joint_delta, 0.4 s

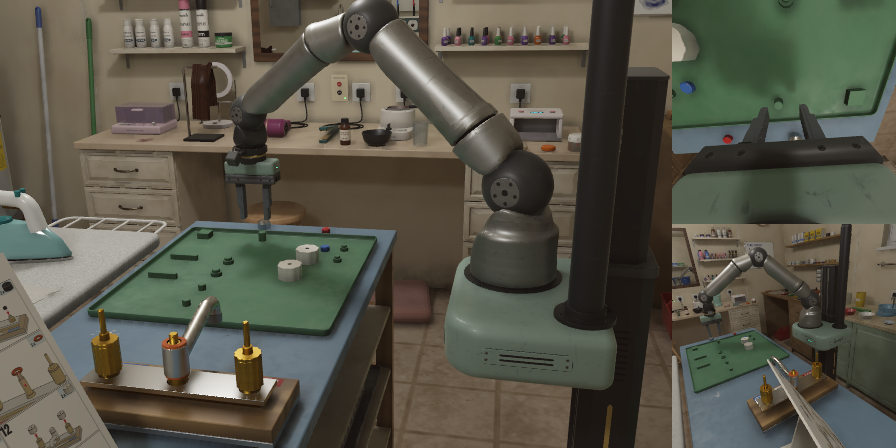R joints 21 42 -1 83 1 54 -114, 594 -222 68, 0 0 -100, 100 2 0, 44. Torso joints 526. Base. Camera 48 1176 538, 24 -92 -32, -97 -24 -3

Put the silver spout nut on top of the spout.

R555580488370510546436500 B500500500
